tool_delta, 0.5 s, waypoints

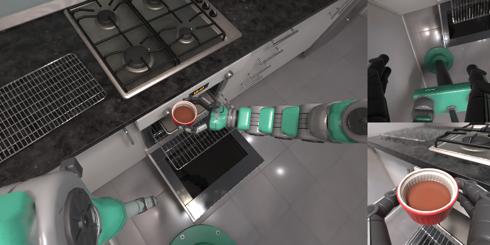R 60 609 284, -91 35 22, 24 0 97, 80, tips 0 -51 145, 12 47 146, -12 46 147. L -92 382 -26, 0 100 0, 94 0 35, 126, tips 0 75 145, 12 -74 147, -12 -74 147. Camera 969, 9 92 38, 100 -9 0

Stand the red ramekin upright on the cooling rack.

R603459542499500500485t500531496i500475497m500475497 L500500500500500500500
